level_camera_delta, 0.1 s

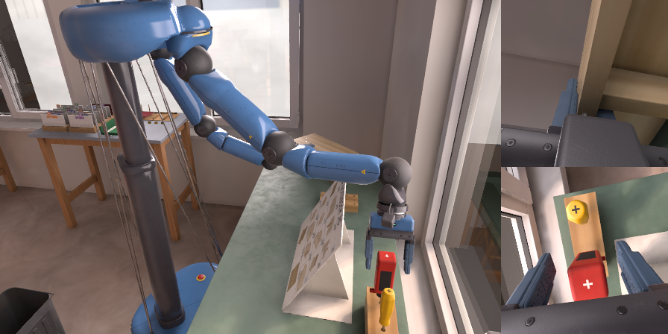R 293 632 680, -8 94 -34, -97 1 25, 76. L 237 715 1551, 86 1 51, 0 100 0, 19. Base. Camera 1648, -3 46 89, 100 6 0

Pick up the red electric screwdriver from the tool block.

R500515500500500500500 L500501501500500499481 B500500500
